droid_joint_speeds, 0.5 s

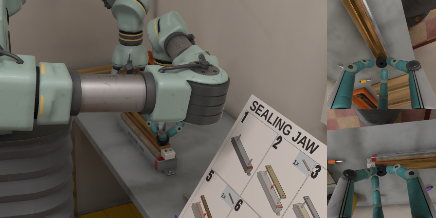R joints 83 1 -87 93 -135 113 168, 433 87 87, 1 0 -100, 40 92 0, 23, tips 0 -20 144, 20 9 145, -14 -9 137. L joints 100 60 -109 126 -121 94 -125, 391 282 88, 0 0 -100, -96 -28 0, 30, tips 0 22 145, 16 -20 146, -21 -4 145. Torso joints 383. Base. Camera 132 -972 688, 24 86 -44, 97 -25 4

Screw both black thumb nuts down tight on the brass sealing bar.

[0.23, 0.20, 0.18, 0.44, 0.17, 0.24, 0.13, 0.62, 0.000, -0.028, 0.005, 0.021, 0.014, 0.003, -0.026, 0.040, 0.013, 0.41, 0.28, 0.09, 0.28, 0.19, 0.39, -0.20, 0.64, 0.000, 0.022, 0.001, 0.024, 0.002, 0.001, -0.015, -0.021, 0.003, 0.000, 0.000, 0.000, 0.000]
